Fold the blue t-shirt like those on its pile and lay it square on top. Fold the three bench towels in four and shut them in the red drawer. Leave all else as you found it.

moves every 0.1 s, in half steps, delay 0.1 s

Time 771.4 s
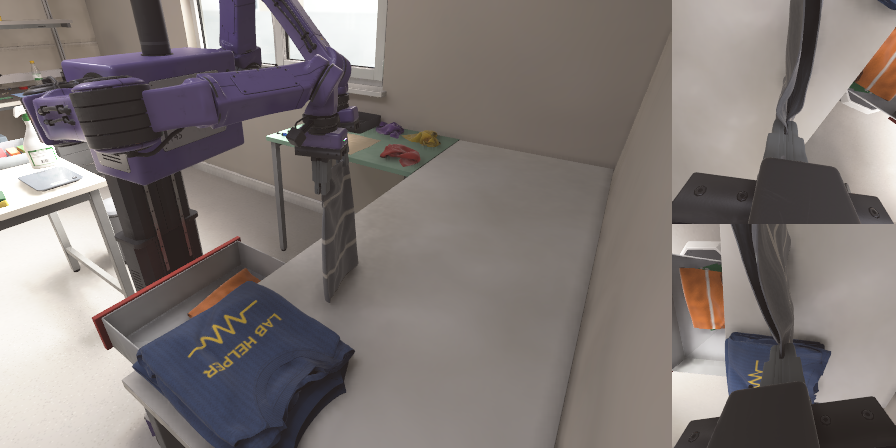C530 R492582431501600500594499466003e427528376 L505582469512599490407514533003e446473511

R443480509501528502500 L483480494513530511500
R443482509501528502500 L480482493513528511500
R445484508501526502500e472476483 L480484493510526510500
R449486507500524500500e476482486 L483486494510522510500
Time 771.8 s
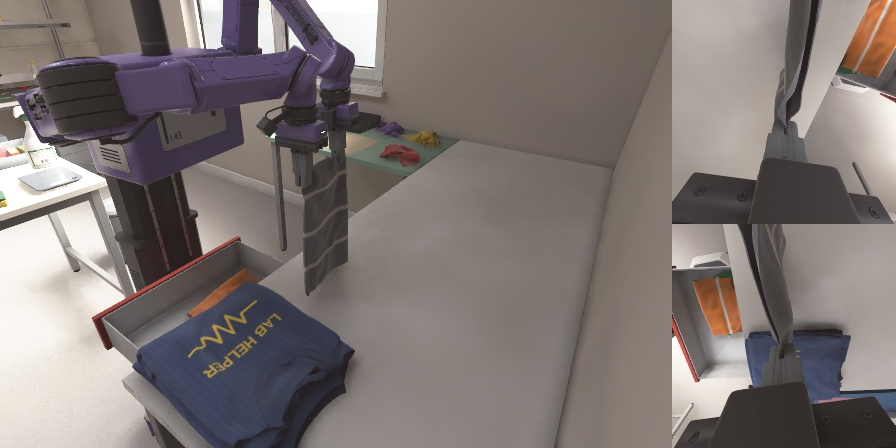C530 R482579432500600500587500450003e422523372 L502578468504600497413505550003e448473512

R460488506500520500500 L485490494507518508500
R471492505498514501500 L491492496506514506500
R483496502 L495496498
hold
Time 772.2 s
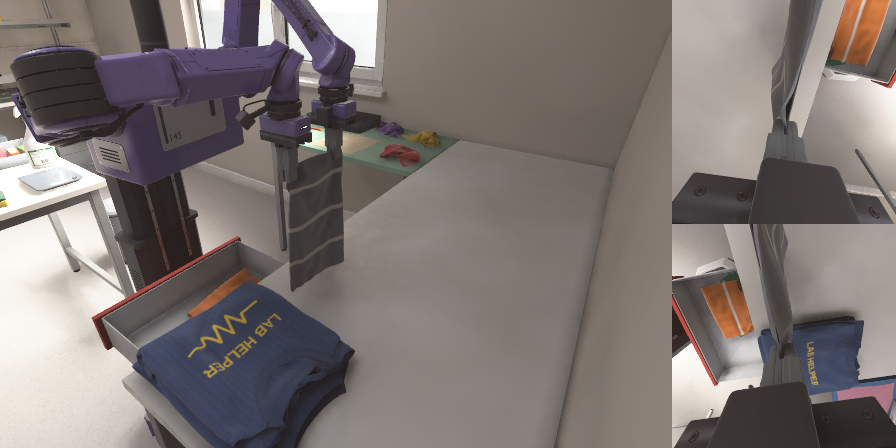C530 R475577433500600500581500442003e419520371 L500577467500600500418500558003e449473513

R498500501501500502500
hold
hold
hold
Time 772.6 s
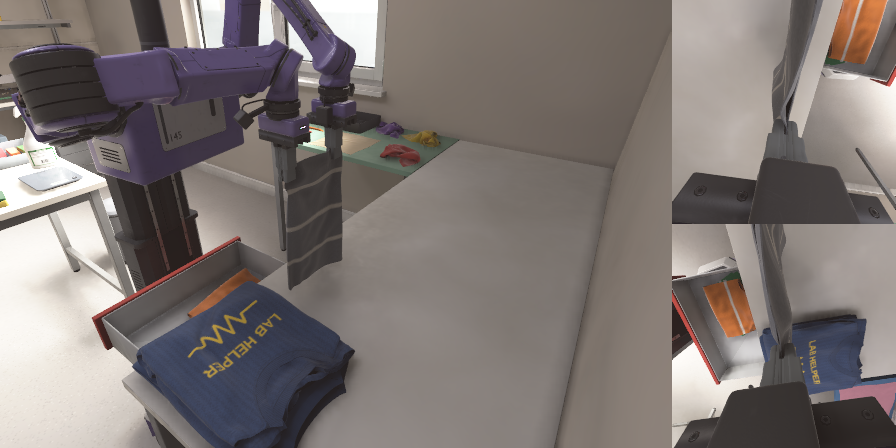C530 R475577433500600500581500442003e419520371 L500577467500600500418500558003e449473513

hold
R500498500
hold
hold
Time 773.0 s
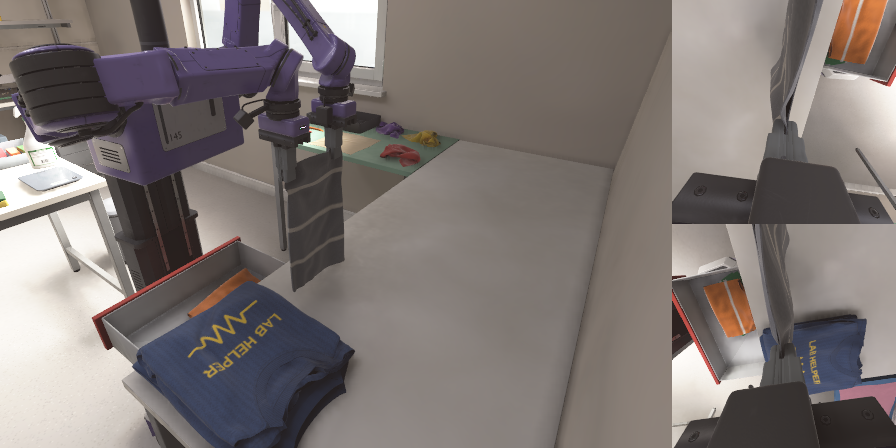C530 R475577433500600500581500442003e419520371 L500577467500600500418500558003e449473513

hold
hold
hold
hold
